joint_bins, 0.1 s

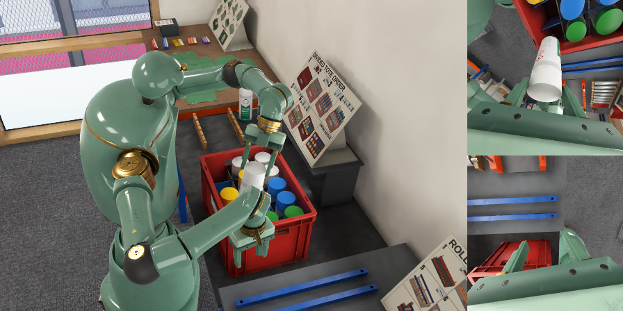R joints 108 79 -84 113 141 -127 -38, 418 -406 301, 1 -1 -100, -88 -48 0, 68. L joints 122 -11 -86 57 -79 97 118, 428 -193 435, -24 -43 -87, 95 -28 -13, 63. Torso joints 275. Base. Camera 387 -1129 1264, -2 77 -64, 100 3 1

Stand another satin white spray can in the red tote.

128 128 128 128 128 128 128 158 122 130 126 136 126 120 133 124 128 128 128 128
